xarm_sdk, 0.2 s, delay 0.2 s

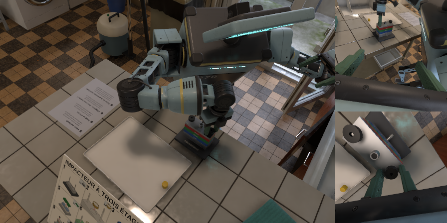R 427 -124 130, 1 0 -100, -24 97 0, 34. L 316 283 286, 5 -89 -45, -100 -4 -3, 110. Base. Camera 949 -439 950, -60 15 -78, 16 98 6
right.set_servo_cartesian([426.7, -124.3, 130.5, -179.9, 0.5, -166.1])
right.set_gripper_position(263)
left.set_servo_cartesian([316.2, 283.0, 286.4, -175.8, -63.4, -91.8])
left.set_gripper_position(850)
base.move(0.0, 0.0, 0.0)

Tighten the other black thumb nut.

right.set_servo_cartesian([426.7, -124.3, 130.5, -179.9, 0.5, -166.0])
right.set_gripper_position(123)
left.set_servo_cartesian([316.2, 283.1, 286.4, -175.8, -63.4, -91.8])
base.move(0.0, 0.2, 0.0)
